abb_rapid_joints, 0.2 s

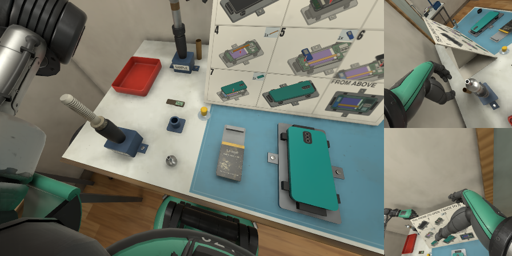R joints 91 69 -8 103 98 -93 80, 477 -298 1224, 24 85 -48, 94 -33 -11, 96, tips 15 -12 123, 21 106 124, 4 106 125, -13 107 122, -28 104 102. L joints 108 23 -54 46 100 -102 -63, 651 147 977, 1 -1 -100, 4 100 -1, 32, tips 15 -24 124, 24 -71 125, 6 -70 125, -10 -40 66, -21 -39 60. Torso joints 118. Base. Head 16 45. Camera 202 23 1127, 43 20 -88, 26 -96 -8
T_ROB_R: MoveAbsJ [90.9,68.6,-8.0,102.8,98.5,-92.5,79.7], vmax, fine, tool0;
T_ROB_R: g_MoveTo 96.0;
T_ROB_R: Set_thumb [14.9,-12.0,123.1];
T_ROB_R: Set_index [21.1,105.6,124.2];
T_ROB_R: Set_middle [4.0,106.3,125.3];
T_ROB_R: Set_ring [-12.5,106.7,121.6];
T_ROB_R: Set_little [-28.1,104.4,102.2];
T_ROB_L: MoveAbsJ [108.5,23.2,-53.7,46.3,100.0,-101.8,-62.8], vmax, fine, tool0;
T_ROB_L: g_MoveTo 31.7;
T_ROB_L: Set_thumb [14.7,-23.7,124.2];
T_ROB_L: Set_index [23.6,-70.5,125.1];
T_ROB_L: Set_middle [6.3,-70.2,125.3];
T_ROB_L: Set_ring [-9.7,-40.2,66.1];
T_ROB_L: Set_little [-21.1,-38.8,59.8];
Set_torso [117.8];
Set_base [0.0,0.0,0.0];
Set_head [16.1,45.0];

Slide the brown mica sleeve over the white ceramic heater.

T_ROB_R: MoveAbsJ [90.8,68.7,-7.9,102.8,98.5,-92.5,79.7], vmax, fine, tool0;
T_ROB_L: MoveAbsJ [103.1,23.8,-54.5,47.5,100.1,-100.8,-69.1], vmax, fine, tool0;
T_ROB_L: g_MoveTo 31.4;
T_ROB_L: Set_thumb [14.8,-23.5,124.2];
T_ROB_L: Set_index [23.6,-70.6,125.1];
T_ROB_L: Set_middle [6.2,-70.1,125.3];
T_ROB_L: Set_ring [-9.8,-40.4,65.5];
T_ROB_L: Set_little [-20.8,-38.7,59.8];
Set_head [16.0,44.9];
